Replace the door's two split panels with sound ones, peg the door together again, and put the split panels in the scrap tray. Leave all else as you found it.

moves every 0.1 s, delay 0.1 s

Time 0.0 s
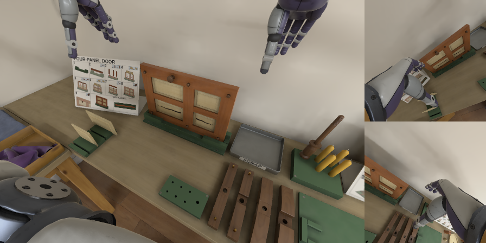C544 R548532335500600500547500588096t515488623i521606624m504606625r487607622l472604602e596498255 L449528346500600500453500412096t515512623i521394624m504394625r487393622l472396602e378524287 E528544

hold
B500501504
B500503515
B500505530
B500508545
B501510557
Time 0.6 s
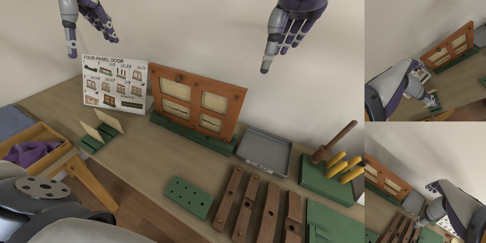C544 R548532335500600500547500588096t515488623i521606624m504606625r487607622l472604602e596498253 L449528346500600500453500412096t515512623i521394624m504394625r487393622l472396602e378524289 E528544

B501512566
B501512572
B503512573
B503512572
B503511568
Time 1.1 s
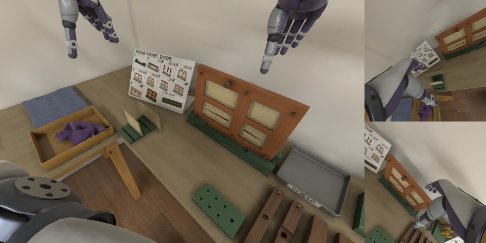C544 R548532335500600500547500588096t515488623i521606624m504606625r487607622l472604602e597498252 L449528346500600500453500412096t515512623i521394624m504394625r487393622l472396602e380524290 E528544

B504509559
B503507548
B502505535
B502503521
hold
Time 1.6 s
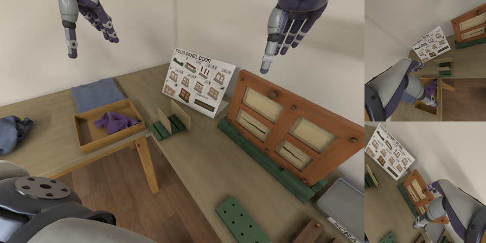C544 R548532335500600500547500588096t515488623i521606624m504606625r487607622l472604602e596498254 L449528346501600500453500412096t515512623i521394624m504394625r487393622l472396602e379524288 E528544

hold
hold
hold
hold
hold
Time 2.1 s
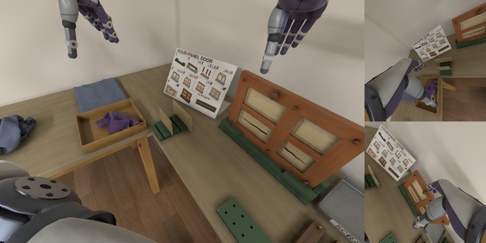C544 R548532335500600500547500588096t515488623i521606624m504606625r487607622l472604602e595498255 L449528346500600500453500412096t515512623i521394624m504394625r487393622l472396602e378524287 E528544

hold
hold
hold
R500497500e500497500 L500497500e500497500
R500490500e500490500 L500490500e500490500
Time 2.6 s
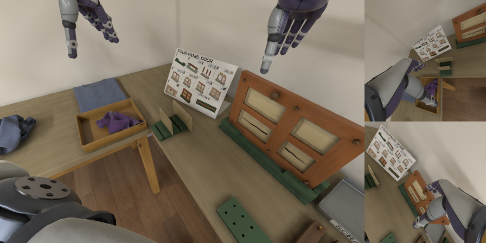C544 R548532335500600500547500588096t515488623i521606624m504606625r487607622l472604602e596498255 L449528346500600500453500412096t515512623i521394624m504394625r487393622l472396602e378524287 E528544

R500481500e500482500 L500481500e500481500
R500474500e499477500 L500475500e501475499
R500471499e498475500 L500471499e501472498
R500475499e499477500 L500475499e501475499
R499478500e500477500 L500477500e500477500
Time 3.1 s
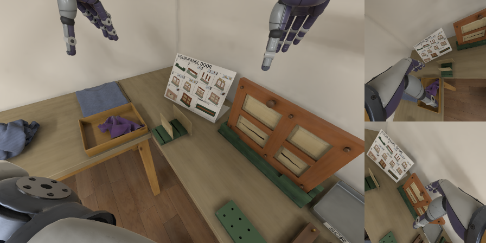C544 R548530335500600500547500588096t515488623i521606624m504606625r487607622l472604602e595499255 L449526346500600500453500412096t515512623i521394624m504394625r487393622l472396602e378524287 E528544

R500479500e500478500 L500479501e500478500
R500478501e500478500 L500478501e500478500
R500479500e500479500 L500480500e500480501
R500484500e501480501 L500484500e499485502
Re502487500 L500492500e498492502
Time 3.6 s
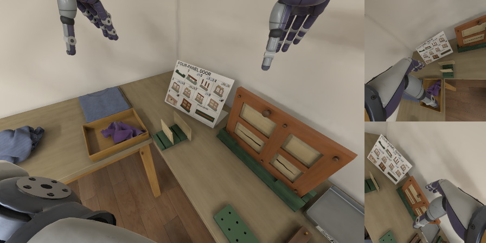C544 R548530335500600500547500588096t515488623i521606624m504606625r487607622l472604602e595498255 L449527346500600500453500412096t515512623i521394624m504394625r487393622l472396602e378523287 E528544

R500498500
hold
hold
hold
hold
E493502
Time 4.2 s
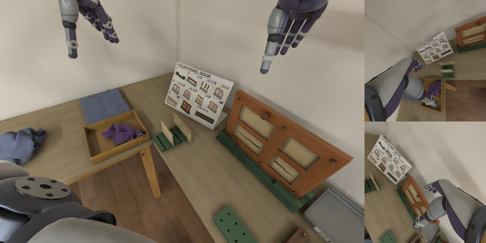C544 R548532335500600500547500588096t515488623i521606624m504606625r487607622l472604602e596498255 L449528346500600500453500412096t515512623i521394624m504394625r487393622l472396602e378524287 E528544

E471507
E441515
E418521
E415522
E435517
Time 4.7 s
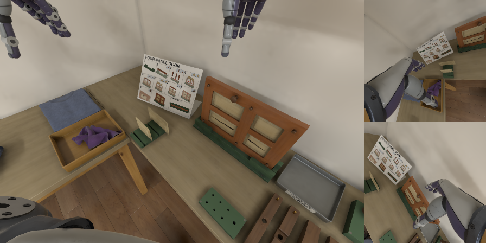C548 R521530344500600500525500597096t515488623i521606624m504606625r487607622l472604602e586496278 L422527331500600500475500403096t515512623i521394624m504394625r487393622l472396602e367523257 E514547

R500500500
hold
hold
hold
hold
hold
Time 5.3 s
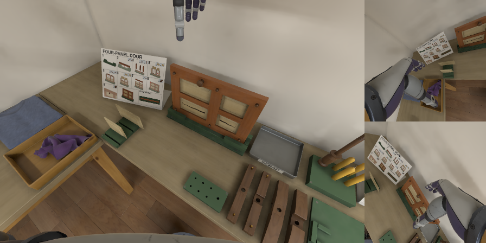C551 R500529347500600500507500600096t515488623i521606624m504606625r487607622l472604602e576495293 L405526316500600500493500400096t515512623i521394624m504394625r487393622l472396602e364522234 E504550

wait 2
R498501499499500502500
R494502498498501506500
R490503497497502510500e503501500
R487504496496503513500e505500498
R483503494495503517500e506501498
R479503491493505521500e508503500
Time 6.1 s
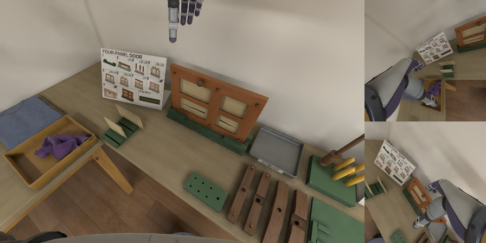C551 R496531345488599496509505599096t515488623i521606624m504606625r487607622l472604602e577496293 L405526316500600500493500400096t515512623i521394624m504394625r487393622l472396602e364522233 E504550

R476501490490506525500e509503500
R474498489487508528500e510503499
R472495487484510531500e511504499
R471490486481512534500e512505499
R473483486477514537500e514505499
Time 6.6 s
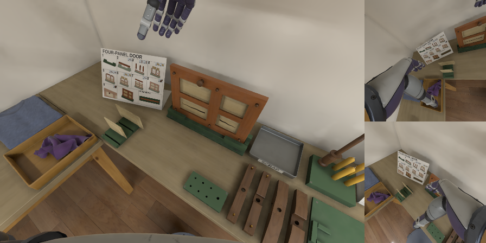C551 R482530340445582483514529595096t515488623i521606624m504606625r487607622l472604602e581497293 L405526316500600500493500400096t515512623i521394624m504394625r487393622l472396602e364522233 E504550

R475477488473517539500e515506498
R479471491469518541500e516507498
R484466496465519542500e516508498
R491460502460521544500e517508497
R499458508456521545500e517508497
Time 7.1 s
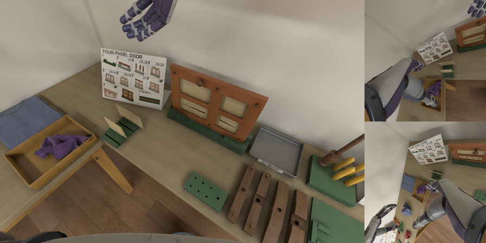C551 R468515334403518482502576565096t515488623i521606624m504606625r487607622l472604602e589500292 L405526316500600500493500400096t515512623i521394624m504394625r487393622l472396602e364522234 E504550

R508459516453521545500
R518461524450521546500
R528467531448521547500
R537475536448520548500
R545485540448519548500
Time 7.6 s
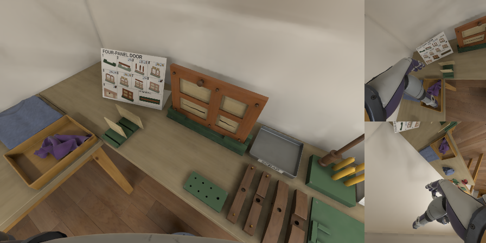C551 R474493345423448536444583501096t515488623i521606624m504606625r487607622l472604602e597504290 L405526316500600500493500400096t515512623i521394624m504394625r487393622l472396602e364522234 E504550

R553495542448519550500
R558507541450520550500e517509493
R562518538452520550500e516507492
R563527533455521551500e515508492
R563536526459523550500e514510494
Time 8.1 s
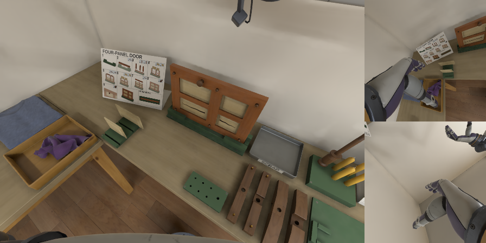C551 R503493368489472595401499488096t515488623i521606624m504606625r487607622l472604602e606509287 L405526316500600500493500400096t515512623i521394624m504394625r487393622l472396602e364522233 E504550

R563543519462524548500e513509493
R562548512466526546500e513508493
R558550504470527543500e512507493
R554551496473528539500e510507494
R549549490476529535500e510506493
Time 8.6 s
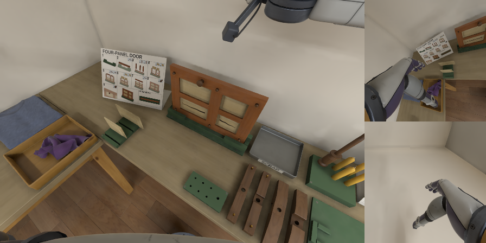C551 R536517376524544587441436549096t515488623i521606624m504606625r487607622l472604602e613514283 L405526316500600500493500400096t515512623i521394624m504394625r487393622l472396602e364522233 E504550

R545547485479529531500e508506494
R540543481483528527500e508505494
R537540478485528523500e507505495
R532535477487526519500e506505496
R527529478489523515500e505503496
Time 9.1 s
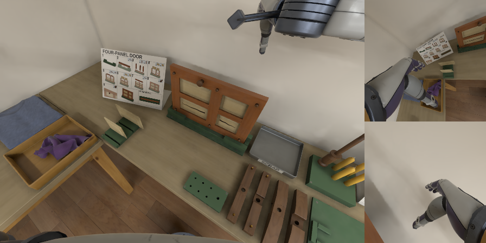C551 R559542367523582552509445583096t515488623i521606624m504606625r487607622l472604602e618517280 L405526316500600500493500400096t515512623i521394624m504394625r487393622l472396602e364522234 E504550

R522523480491520511500e504502497
R518519482493517508500e503502497
R514515485494513506500e502502498
R510510489496510504500
R506506493497506503500
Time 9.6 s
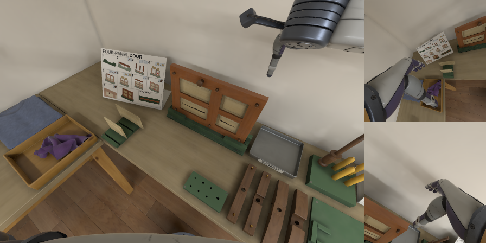C551 R570555356519593532547463580096t515488623i521606624m504606625r487607622l472604602e621519278 L405526316500600500493500400096t515512623i521394624m504394625r487393622l472396602e364522233 E504550

R503503496498503501500
hold
hold
hold
hold
L498501502500500499500
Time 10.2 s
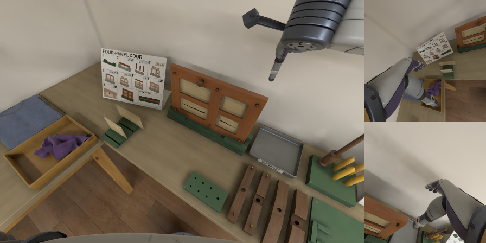C551 R572556354519594528552466578096t515488623i521606624m504606625r487607622l472604602e621520277 L405526316500600500493500400096t515512623i521394624m504394625r487393622l472396602e364522234 E504550

L495503505501499497500
L492506508501499495500
L489510512501499493500
L487514516501499492500e494523510
L487517520501498490500e494527512
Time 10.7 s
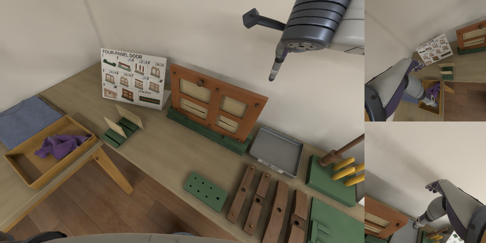C551 R571556354519594528552466578096t515488623i521606624m504606625r487607622l472604602e621520278 L402528319506600501494502400096t515512623i521394624m504394625r487393622l472396602e362528236 E504550

L488520524501498489500
L491525529500499488500
L495530535500500488500
L501533539499501488500e501538532
L509536543499502489500e505541540
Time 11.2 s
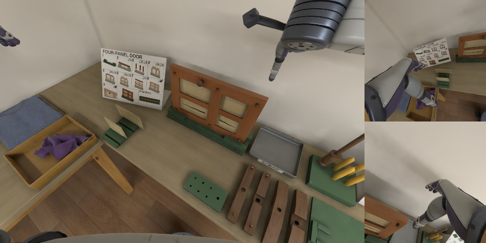C551 R571556354519594528552466578096t515488623i521606624m504606625r487607622l472604602e621520278 L398539333526597502496503400096t515512623i521394624m504394625r487393622l472396602e360543246 E504550

L519538547498504489500e511541547
L530537550498505491500e516533550
L541535550498506493500e521527552
L553534549498508496500e526523553
L563531547498509498500e531518554
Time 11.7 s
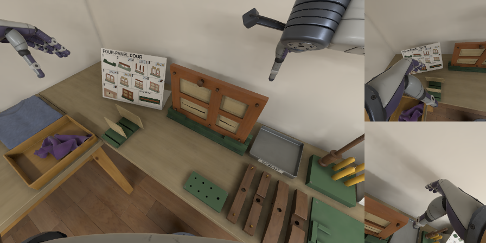C551 R571556354519594528552466578096t515488623i521606624m504606625r487607622l472604602e621520277 L410557356543590496490501401096t515512623i521394624m504394625r487393622l472396602e366562269 E504550

L571526544499510500500e536511555
L576522540500510503500e540504554
L580517534501511506500e544499551
L581513528502511508500e546495546
L581509522504511509500e547489542
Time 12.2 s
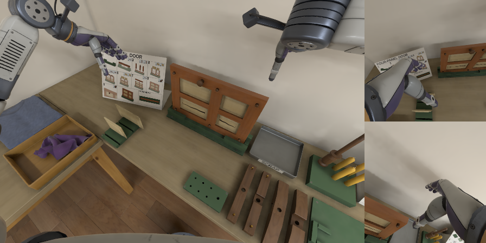C551 R571556354519594528552466578096t515488623i521606624m504606625r487607622l472604602e621519277 L445570377539591486472498404096t515512623i521394624m504394625r487393622l472396602e385566297 E504550

L577506516505510510500e546485536
L572503511506510511500e544482530
L566501508507509511500e544482526
L557500505507508511500e539481520
L551499503507507510500e538482517
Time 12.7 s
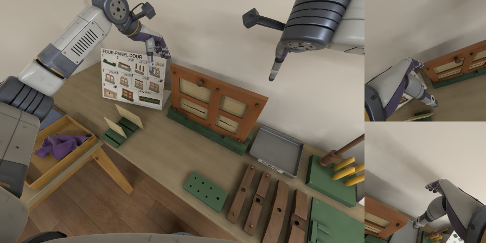C551 R571556354519594528552466578096t515488623i521606624m504606625r487607622l472604602e621520278 L482574385519597488455498411096t515512623i521394624m504394625r487393622l472396602e409559315 E504550

L543498501507506509500e532485512
L535497500507505508500e527486509
L527498500506504507500e520486506
L519498500504503505500
L512499500502502503500
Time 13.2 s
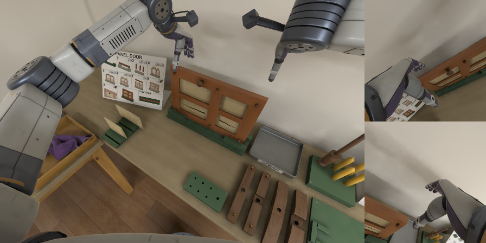C551 R571557354519594528552466578096t515488623i521606624m504606625r487607622l472604602e621520278 L503573386502600498446500416096t515512623i521394624m504394625r487393622l472396602e424551321 E504550

L505499500
hold
hold
hold
Lr500504501
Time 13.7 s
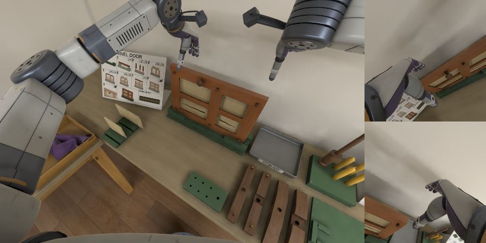C551 R571556354519594528552466578096t515488623i521606624m504606625r487607622l472604602e621519277 L506572386500600500444500417096t515512623i521394624m504394625r487393622l472396602e427549321 E504550

Li501500500m501500500r500524499l501512505
Li502500500m502500500r501558481l504543504
Li502500500r502559455l507562480
Lr503537450l506549456
Lr502510468l503521458
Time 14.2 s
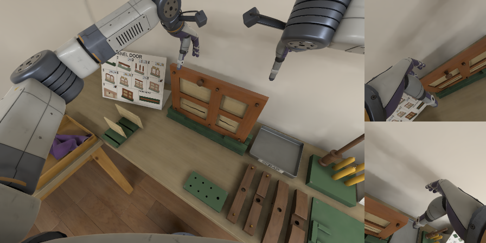C551 R571556354519594528552466578096t515488623i521606624m504606625r487607622l472604602e621519277 L506572386500600500444500417096t515512623i523395624m506394625r488450602l476440605e427549321 E504550

hold
Ll500499492
Lr500500496
Ri499500500m500490500r500497501 Ll500500497
Ri497500500m500465493r500476499l501488505
